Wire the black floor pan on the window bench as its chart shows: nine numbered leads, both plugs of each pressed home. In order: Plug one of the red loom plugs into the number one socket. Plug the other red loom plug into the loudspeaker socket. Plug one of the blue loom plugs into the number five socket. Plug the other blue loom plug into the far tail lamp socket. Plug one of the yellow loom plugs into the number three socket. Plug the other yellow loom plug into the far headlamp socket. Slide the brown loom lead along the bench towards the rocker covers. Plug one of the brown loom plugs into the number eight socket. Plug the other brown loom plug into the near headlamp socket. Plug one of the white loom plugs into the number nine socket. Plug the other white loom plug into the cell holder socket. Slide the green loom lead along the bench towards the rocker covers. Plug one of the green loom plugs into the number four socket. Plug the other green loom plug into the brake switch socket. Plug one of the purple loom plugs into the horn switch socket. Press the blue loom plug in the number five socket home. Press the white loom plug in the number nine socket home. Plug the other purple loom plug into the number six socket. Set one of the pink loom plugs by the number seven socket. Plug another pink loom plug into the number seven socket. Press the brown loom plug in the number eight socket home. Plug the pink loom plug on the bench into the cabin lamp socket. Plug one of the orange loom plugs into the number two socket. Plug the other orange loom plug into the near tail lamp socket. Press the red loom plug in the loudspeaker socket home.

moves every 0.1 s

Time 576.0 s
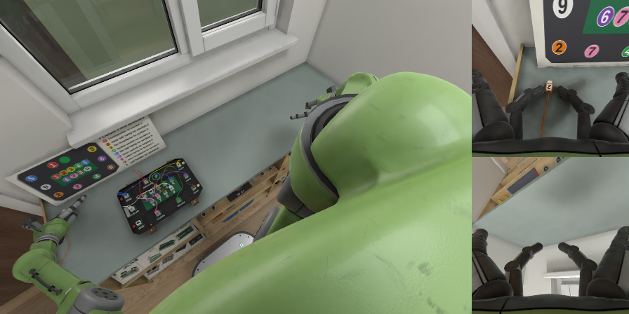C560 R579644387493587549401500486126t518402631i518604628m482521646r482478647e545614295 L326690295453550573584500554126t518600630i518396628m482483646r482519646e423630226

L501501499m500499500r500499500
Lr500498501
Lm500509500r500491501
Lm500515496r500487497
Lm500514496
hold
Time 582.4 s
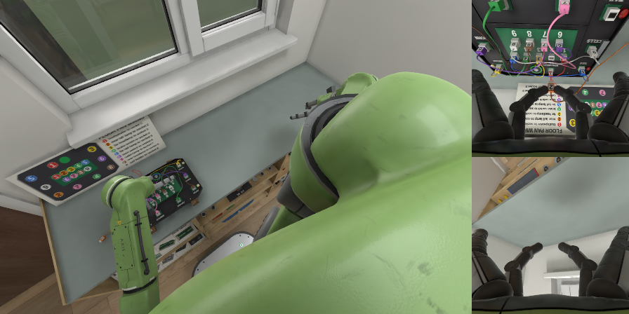C560 R579644387493587549401500486126t518402631i518604628m482521646r482478647e544614295 L415667312473589538419501441126t518598631i518396628m482490646r482514647e453629216

L500500499
L500501499500500501500
L499503500500501501500
L497507502500502501500
L495514504499503502500
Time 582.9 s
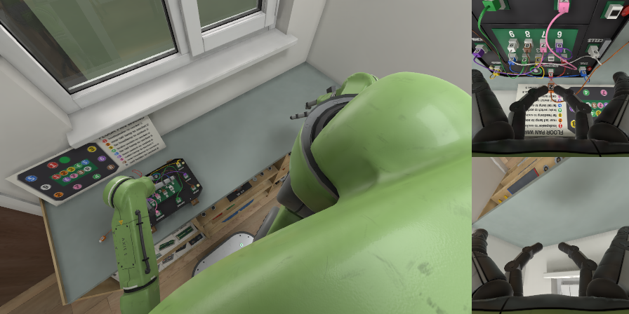C560 R579644387493587549401500486126t518402631i518604628m482521646r482478647e544614295 L414669313472588538418499442126t518598631i518396628m482490646r482514647e452629216

L494519505499504503500
L495522504500504502500
L497522502
L500520498500501501500
L502514496
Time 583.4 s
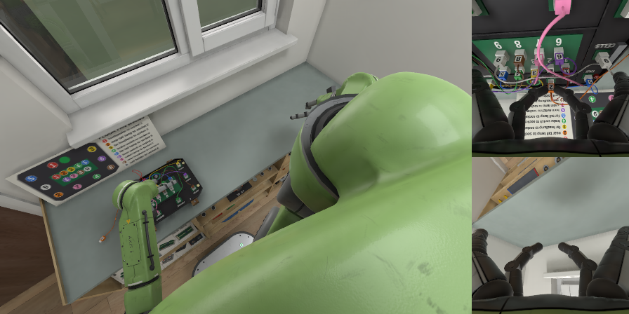C560 R579644387493587549401500486126t518402631i518604628m482521646r482478647e544614295 L413680314472588538416496446126t518599631i518396628m482490646r482514647e452632217

L503509494
L504505493
L504503493
L504502494
hold
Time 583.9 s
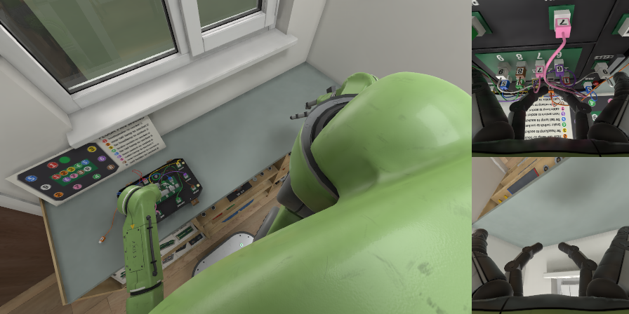C560 R579644387493587549401500486126t518402631i518604628m482521646r482478647e544614295 L415682312471588538416496446126t518599631i518396628m482490646r482514647e453632214

hold
hold
hold
hold
hold
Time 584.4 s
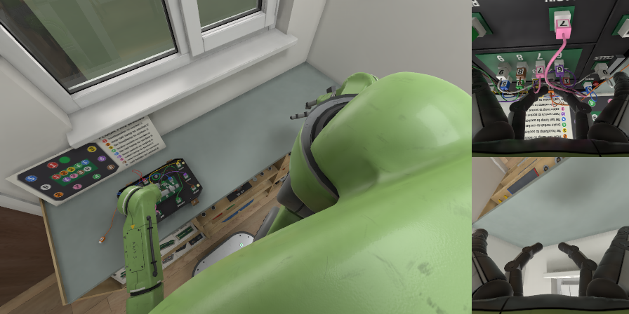C560 R579644387493587549401500486126t518402631i518604628m482521646r482478647e544614295 L415682312471588538416496446126t518599631i518396628m482490646r482514647e453632214

hold
L499499499
L498499501
L498499502
L498500503
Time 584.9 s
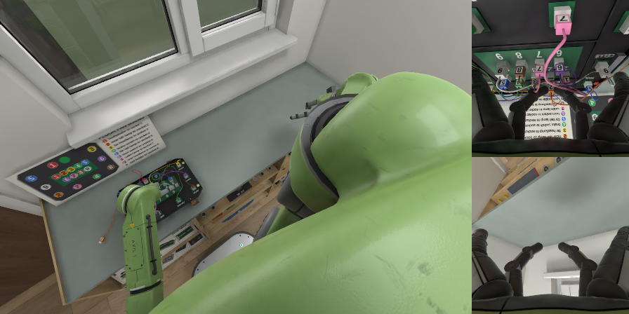C560 R579644387493587549401500486126t518402631i518604628m482521646r482478647e544614295 L414682313471588538416496446126t518599631i518396628m482490646r482514647e453632214

L497500502
L498500501
L499499500
hold
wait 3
L501500498
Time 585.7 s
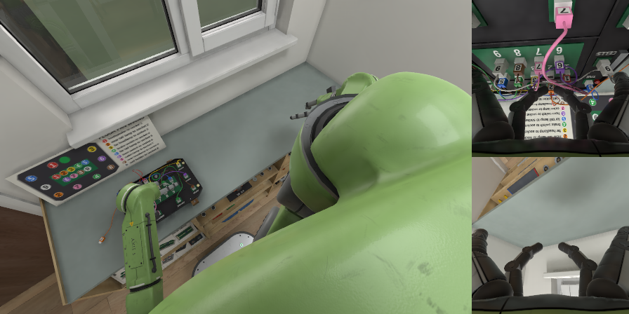C560 R579644387493587549401500486126t518402631i518604628m482521646r482478647e544614295 L414682314471588538416496446126t518599631i518396628m482490646r482514647e453632216

L502501496
L503501494
L504500492
L505499492
L505499492
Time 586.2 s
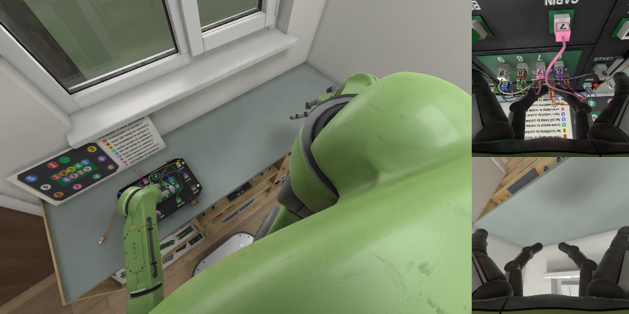C560 R579644387493587549401500486126t518402631i518604628m482521646r482478647e544614295 L416682311471588538416496446126t518599631i518396628m482490646r482514647e454632213

L504500493
L503500495
hold
L500500498
hold
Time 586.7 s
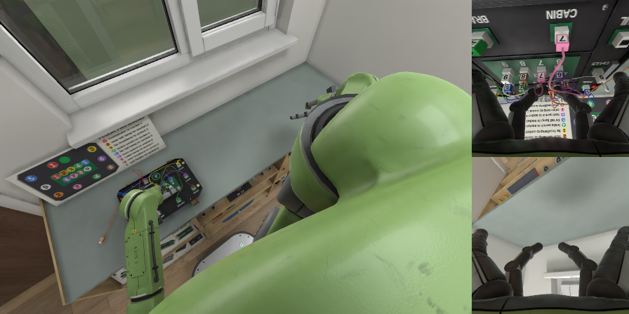C560 R579644387493587549401500486126t518402631i518604628m482521646r482478647e544614295 L417683309471588538416496446126t518599631i518396628m482490646r482514647e454632211

hold
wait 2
L499499500
L498499502
L497499503
L496500504
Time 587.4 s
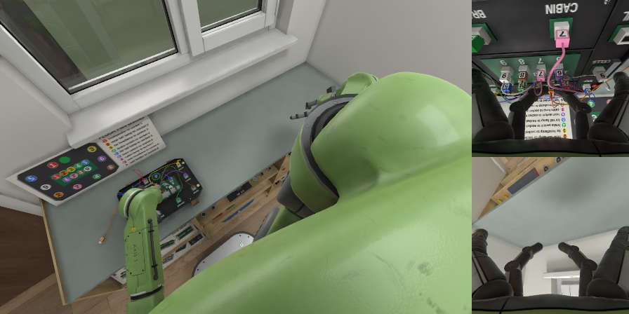C560 R579644387493587549401500486126t518402631i518604628m482521646r482478647e544614295 L416682310472588538416496446126t518599631i518396628m482490646r482514647e454632212

L496499504
L497499503
L498499501
hold
hold
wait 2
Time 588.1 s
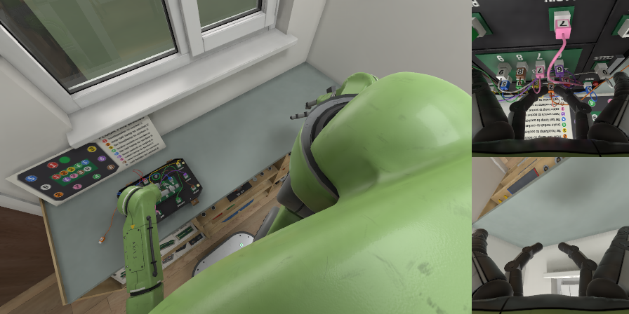C560 R579644387493587549401500486126t518402631i518604628m482521646r482478647e544614295 L415682312471588538416496446126t518599631i518396628m482490646r482514647e453632214

L500500499500499498500
L500501499500498497500
L500503499501498498500
L501504499501499499500
L501504499
